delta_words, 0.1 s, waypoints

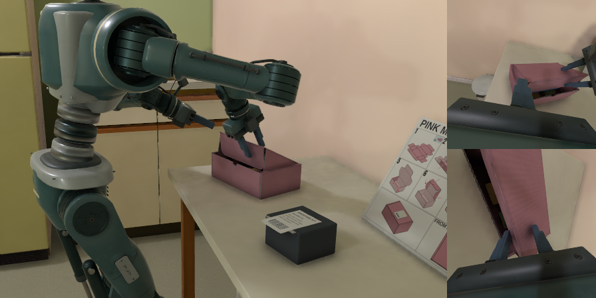R 96 410 1425, 37 89 27, 73 -46 51, 44. L -38 371 1550, 86 45 23, 26 0 -97, 0. Base. Camera 1320, 0 28 96, 100 -1 0

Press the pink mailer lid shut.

R left 2 down 7 near 1 tipaway 2 tipright 2 close 1 L right 19 down 3 near 7 tipnear 1 cw 2 tipleft 3 B500500500
